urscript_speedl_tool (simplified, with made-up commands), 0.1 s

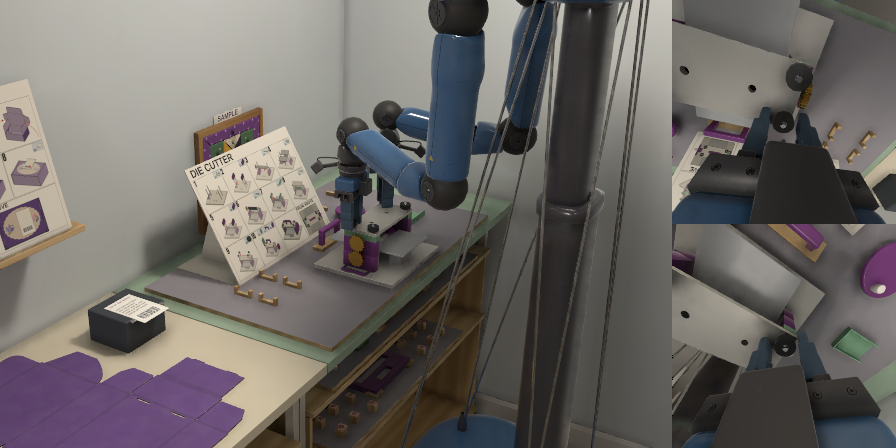R 136 860 2168, 0 100 0, -20 0 98, 38. L 48 860 2023, 0 100 0, -44 0 -90, 38. Base. Camera 1001, 0 39 92, 100 -1 0

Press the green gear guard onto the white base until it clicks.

right: speedl(in_tool([0.005, 0.001, -0.002, 0.00, 0.00, 0.00]), a=5)
right: rq_move(152)
left: speedl(in_tool([0.000, 0.000, 0.000, 0.00, 0.00, 0.00]), a=5)
left: rq_move(152)
set_base([0.000, 0.000, 0.00])
